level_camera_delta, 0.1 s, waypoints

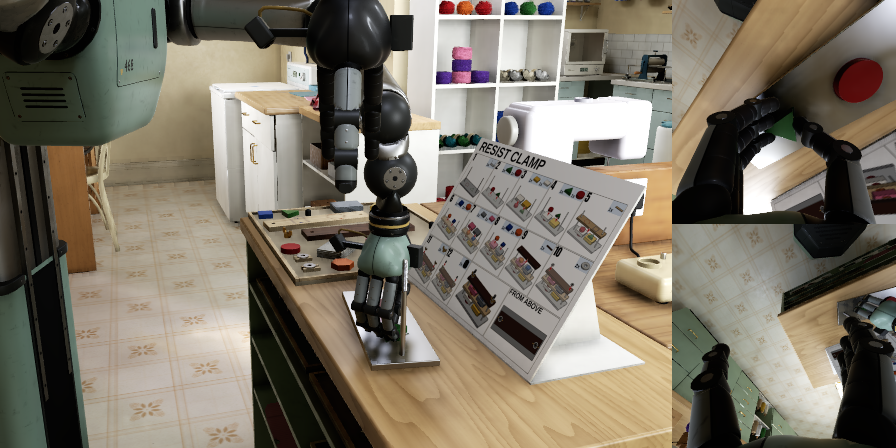R 12 119 623, 0 100 0, 5 0 100, 126, tips 0 -75 145, 23 74 147, 0 74 147, -23 74 147. L 77 431 921, 0 100 0, 54 0 84, 20, tips 0 19 145, 23 -14 145, 0 -19 146, -23 -17 146. Base. Camera 461, 0 28 96, 100 0 0

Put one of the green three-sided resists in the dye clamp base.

R500500500500500500500t500500500i500500500m500500500r500500500 L500500500500499500486t500500499i500500500m500501500r500501500 B500500500
